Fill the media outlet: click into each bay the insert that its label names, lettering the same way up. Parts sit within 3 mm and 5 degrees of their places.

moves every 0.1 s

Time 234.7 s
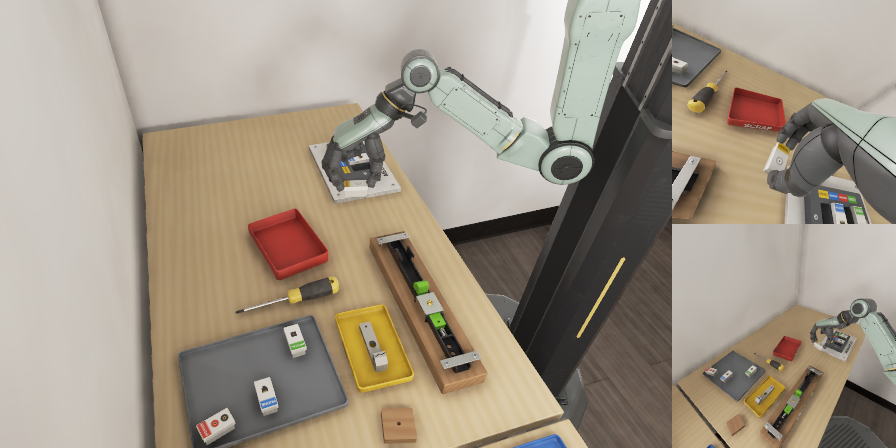C543 R512667468502599488400502496046t519523649i531588650m509588650r486552567e617646462

R505502537499493499500
R505503539500492499500
R505503541500491499500
R505503544500491498500
R506502547499491498500
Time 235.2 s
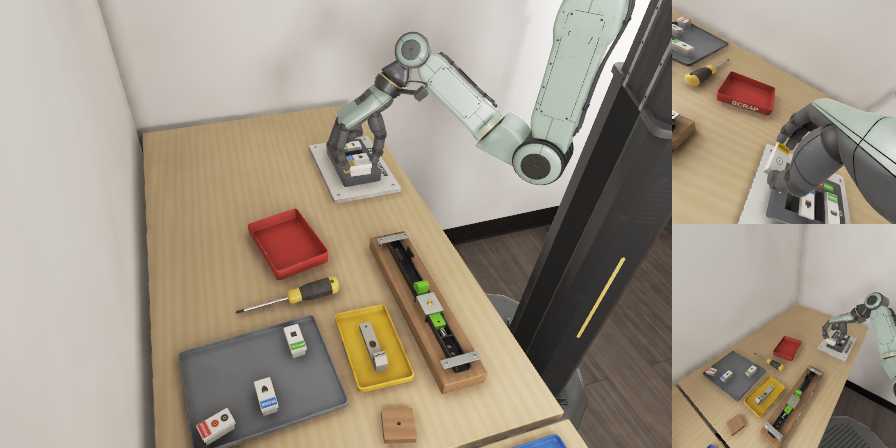C543 R515669490505599487402503480046t519523649i531588650m509588650r486552567e605647464

R506503544499491499500
R504505532500493499500
R502508519501496499500
R501509507
R500507501
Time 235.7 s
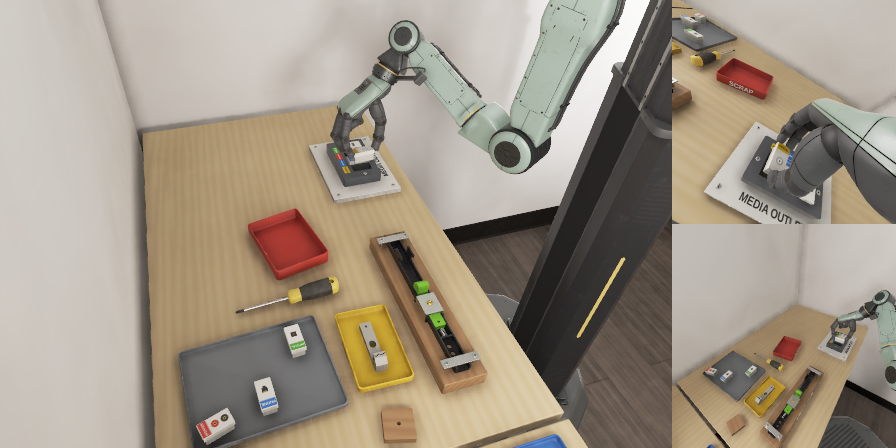C543 R517672505508599486405503469046t519523649i531588650m509588650r486552567e597647471

hold
hold
R500500500
hold
R500501500500500499500
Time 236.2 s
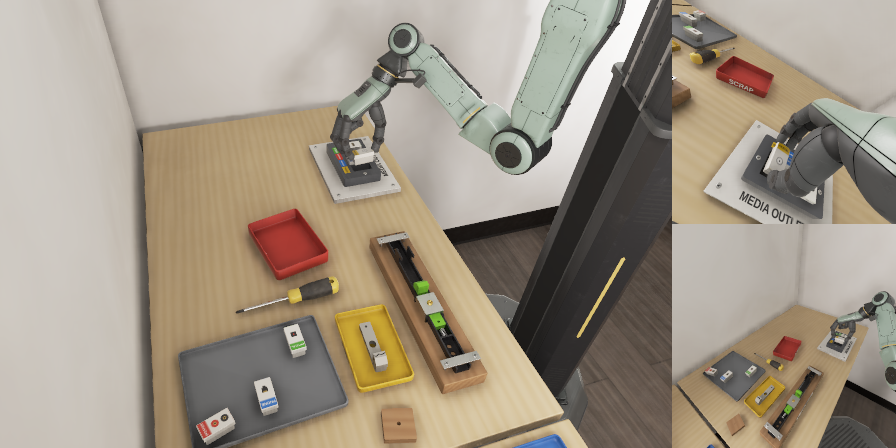C543 R517673505508599487405504470046t519523649i531588650m509588650r486552567e598647470

R500505499499500499500
R500507499499500499500
R500508500
R499507500
R499505500
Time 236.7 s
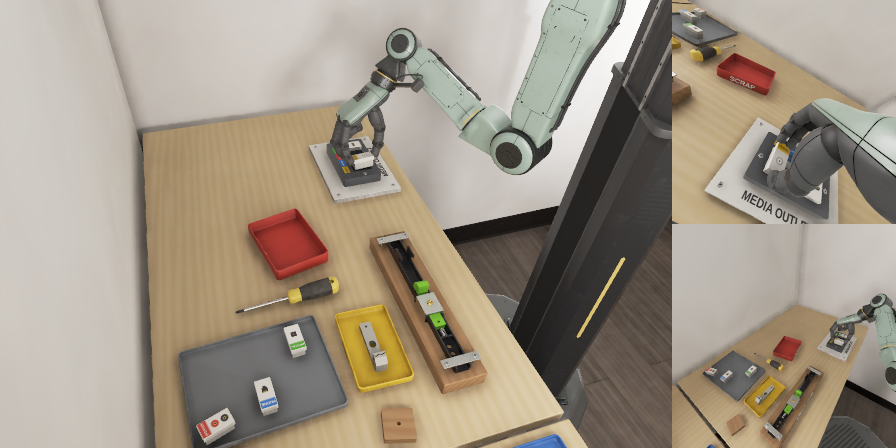C543 R517676505510599486405505469046t519523649i531588650m509588650r486552567e598647470

R499503501
R499501501502500502500
R499501500503500503500
R501502497505501505500
R503503496506501506500
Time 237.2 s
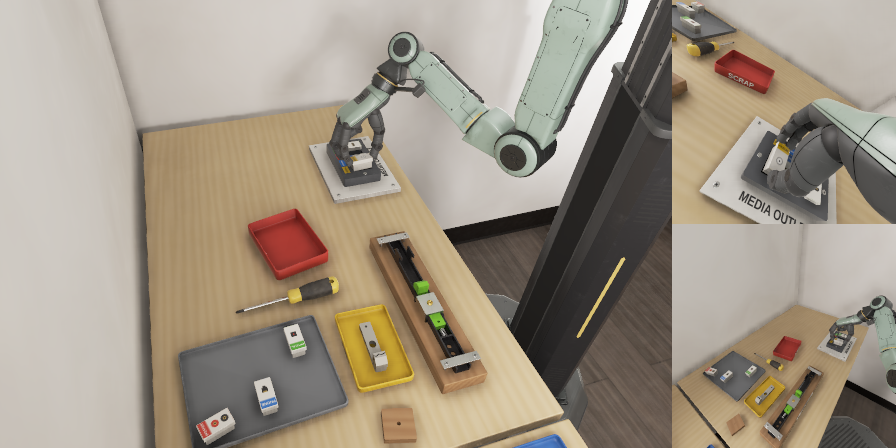C543 R517678505505599490405502470046t520523649i531588650m509588650r486552567e600647468

R504504497506500506500
R503504498505500504500
R502504498
R501503499
R500502500500500500500
